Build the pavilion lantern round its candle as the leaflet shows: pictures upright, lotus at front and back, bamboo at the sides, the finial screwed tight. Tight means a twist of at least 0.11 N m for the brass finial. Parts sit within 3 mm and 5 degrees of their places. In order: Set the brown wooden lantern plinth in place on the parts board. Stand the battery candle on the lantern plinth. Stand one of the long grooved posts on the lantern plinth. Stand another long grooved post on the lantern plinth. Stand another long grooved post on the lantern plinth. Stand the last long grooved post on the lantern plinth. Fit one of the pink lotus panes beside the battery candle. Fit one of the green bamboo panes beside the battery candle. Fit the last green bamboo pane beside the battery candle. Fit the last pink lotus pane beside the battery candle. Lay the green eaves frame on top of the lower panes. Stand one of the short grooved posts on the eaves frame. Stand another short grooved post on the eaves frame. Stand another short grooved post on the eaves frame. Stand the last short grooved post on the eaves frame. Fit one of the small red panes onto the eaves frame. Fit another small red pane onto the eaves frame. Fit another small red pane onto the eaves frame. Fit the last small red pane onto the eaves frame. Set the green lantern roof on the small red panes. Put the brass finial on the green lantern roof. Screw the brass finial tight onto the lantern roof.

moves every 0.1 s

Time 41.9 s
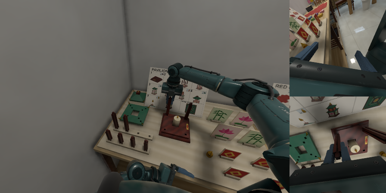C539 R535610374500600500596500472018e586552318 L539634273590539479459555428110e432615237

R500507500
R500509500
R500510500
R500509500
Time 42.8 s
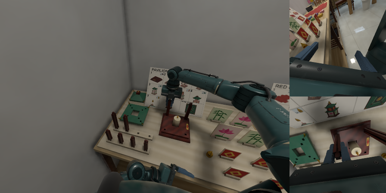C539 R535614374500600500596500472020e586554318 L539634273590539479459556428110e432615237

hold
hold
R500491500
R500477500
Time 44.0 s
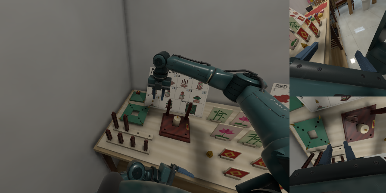C539 R513594364500600500596500472035e576547323 L540633273590539479459555428110e432615237

R452502480e470498508
R451501479
R452502479499500501503
R452501480
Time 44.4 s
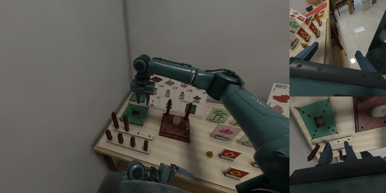C539 R493595355500600500596500472038e562547326 L540634273590539479459555428110e433615237

R452502480
R452504480500499500500
R461510483
R476518489
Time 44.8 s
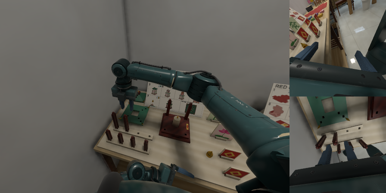C539 R474597346500600499596500473038e546549326 L540634273590539479459556428110e433615237

R489518495500500500503
R496510498
hold
hold
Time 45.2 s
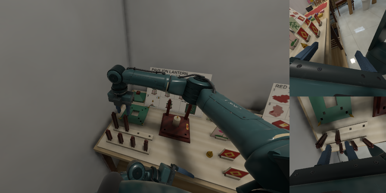C539 R470602345500600499596500473041e543551325 L540634273590539479459555428110e432615237

R501500501
hold
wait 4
R501500500
hold
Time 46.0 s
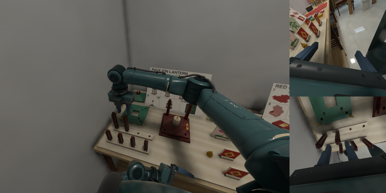C539 R471602345500600499596500473041e543551325 L540634273590539479459555428110e432615237

hold
hold
R500520500501500500496e502506499
R500538500501500501488e501515498
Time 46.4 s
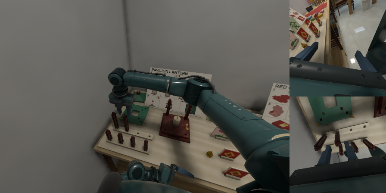C539 R471607345500600500596500473035e543552325 L539634273590539479459556428110e432616237

R500541500
R500531500
R500518499500500500500
R499506500
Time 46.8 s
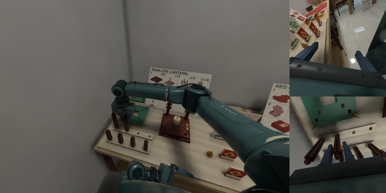C539 R471618345499600500596501473029e544559324 L539634273590539479459555428110e432616237

hold
R500500500500500500471
hold
hold
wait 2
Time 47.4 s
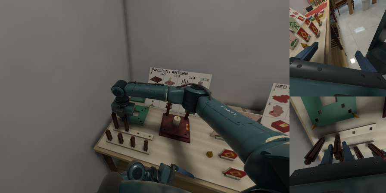C539 R471618345499600500596501473023e543559324 L540634273590539479459555428110e432615237

hold
hold
hold
R501497500
R503485500
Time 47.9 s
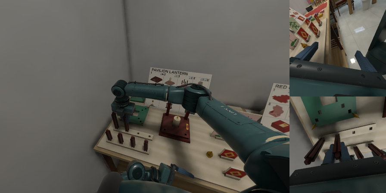C539 R471618345499600500596501473018e544559324 L540634273590539479459555428110e432615237

R508471499
R523466497
R538468495
R548476495e546487501
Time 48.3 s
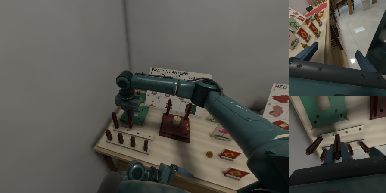C539 R480606344499600500596501473018e554554326 L540634273590539479459556428110e433615237

R552482494
R553491494
R555496494
R556502494
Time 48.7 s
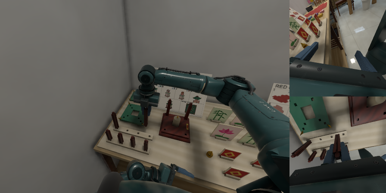C539 R502600342499600500596501473018e576551322 L539634273590539479459555428110e432615237

R555504494
R554507493e547498476
R554508494e545495473
R555508494
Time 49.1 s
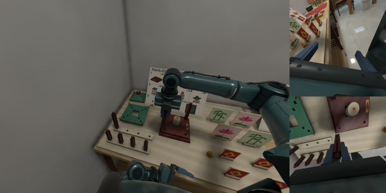C539 R526603339499600500596501473018e597550312 L539634273590539479459556428110e432615237

R554509494
R554509494
R551508494
R542510495500501499500
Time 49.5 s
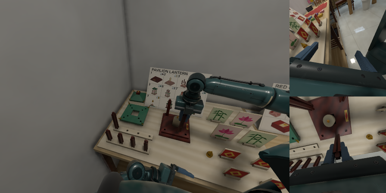C539 R548606337499600500596501473018e613548297 L539634273590539479459555428110e432615237

R529511497
R515508499
hold
hold
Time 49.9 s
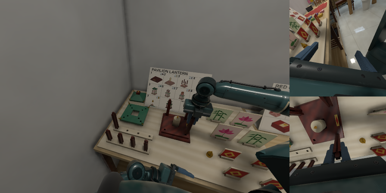C539 R556610336500600500596500472018e617548292 L539634273590539479459555428110e432615237

hold
hold
R500502500
R499504500
R499507500
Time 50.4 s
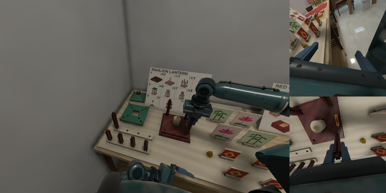C539 R556611336500600500596500472018e617548292 L539634273590539479459555428110e432615237

R500508500
R500509500
R500509500
R500506500
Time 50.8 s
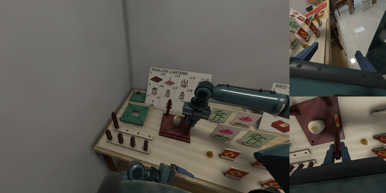C539 R556614336500600500596500472018e617549292 L540634273590539479459555428110e432616237

hold
hold
R500502500500500500511
hold
hold
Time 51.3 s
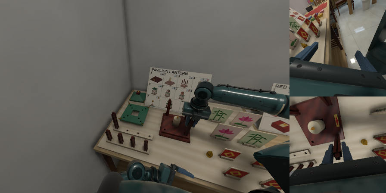C539 R556615336500600500596500472028e616549292 L539634273590539479459555428110e432615237

hold
R500491500
R500477500
R498464500
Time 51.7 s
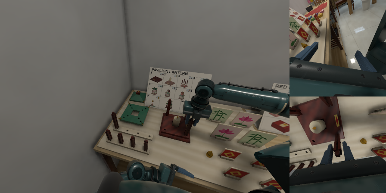C539 R556610336500600500596500472029e617548292 L539634273590539479459555428110e432615237

R495456500
R483460502500500500503e491491514
R466474505
R454488507
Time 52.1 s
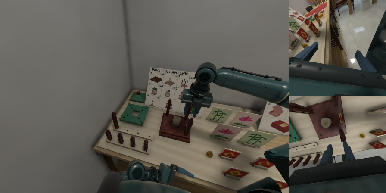C539 R549595337500600500596500472032e613545298 L539634273590539479459556428110e432615237

R449497508
R448500507
R448501507
R448501507500500500503e458501529
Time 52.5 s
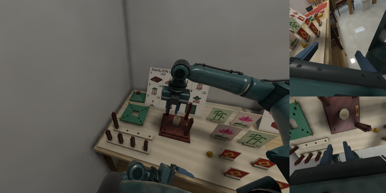C539 R527594340500600500596500472032e597548312 L540634273590539479459555428110e432615237

R448501507
R448501507
R449501507500499501500
R449501508
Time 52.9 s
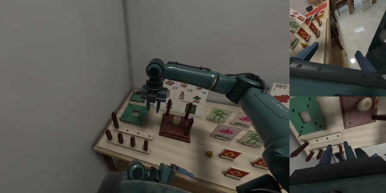C539 R505595343500600499596500473035e577548322 L540634273590539479459555428110e432615237

R449501508
R449501507
R448501507501500501503e449495506
R448501507
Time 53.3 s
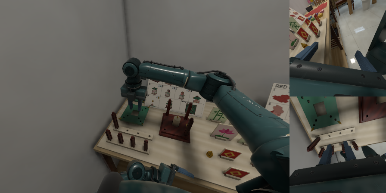C539 R483595346500600499596500473036e555548326 L540634273590539479459555428110e432615237

R449500507
R449502507500500500500
R450503508
R459509506
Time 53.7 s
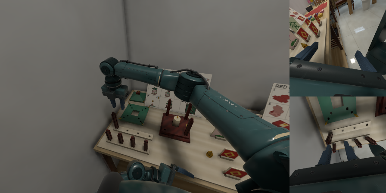C539 R461596349500600499596500473038e532546324 L540634273590539479459555428110e432615237

R474518504
R489519503501500501503
R496511502
hold
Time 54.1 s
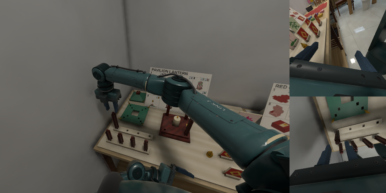C539 R454602350500600500596500473041e523548321 L539634273590539479459555428110e432615237

hold
hold
hold
hold
R500519500500500500496
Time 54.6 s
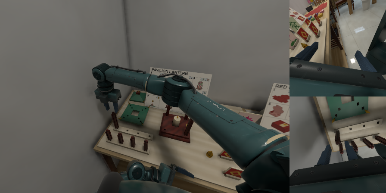C539 R454602350499600500596501473041e524549321 L539634273590539479459555428110e432615237

R501537500500500500488
R501542500e497517497
R500532500
R499518500500500500500
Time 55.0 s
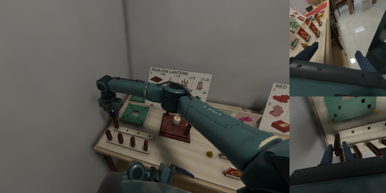C539 R454617350499600500596501473029e523555319 L539634273590539479459555428110e432615237

hold
R500500500
R501500499500500500471
R501500500
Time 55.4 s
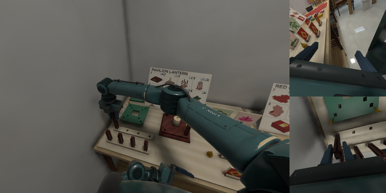C539 R454618350499600500596501473026e523556319 L539634273590539479459555428110e432615237

hold
hold
R500497500
R502484500
